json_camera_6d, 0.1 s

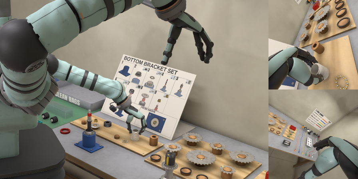R 111 -67 979, -5 94 35, 91 -10 40, 81, tips 13 -10 103, 18 89 104, 3 90 105. L 6 174 1868, -5 94 35, -100 -5 -1, 26, tips 13 -19 104, 20 -58 105, 5 -58 105. Base. Camera 858, 5 -94 -35
{"right": {"position": [0.111, -0.067, 0.979], "rotation": [-0.406, -0.336, 0.850, 0.913, -0.097, 0.397], "gripper": 0.081, "thumb": [0.013, -0.010, 0.103], "index": [0.018, 0.089, 0.104], "middle": [0.003, 0.090, 0.105]}, "left": {"position": [0.006, 0.174, 1.868], "rotation": [-0.005, 0.346, -0.938, -0.999, -0.051, -0.013], "gripper": 0.026, "thumb": [0.013, -0.019, 0.104], "index": [0.020, -0.058, 0.105], "middle": [0.005, -0.058, 0.105]}, "base": [0.000, 0.000, 0.000]}

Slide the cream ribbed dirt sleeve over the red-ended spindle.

{"right": {"position": [0.111, -0.067, 0.979], "rotation": [-0.406, -0.337, 0.850, 0.913, -0.097, 0.397], "gripper": 0.081, "thumb": [0.013, -0.010, 0.103], "index": [0.018, 0.089, 0.104], "middle": [0.003, 0.090, 0.105]}, "left": {"position": [0.005, 0.159, 1.863], "rotation": [-0.007, 0.345, -0.939, -0.999, -0.052, -0.012], "gripper": 0.011, "thumb": [0.013, -0.030, 0.102], "index": [0.019, -0.052, 0.104], "middle": [0.005, -0.052, 0.104]}, "base": [0.000, 0.000, 0.000]}
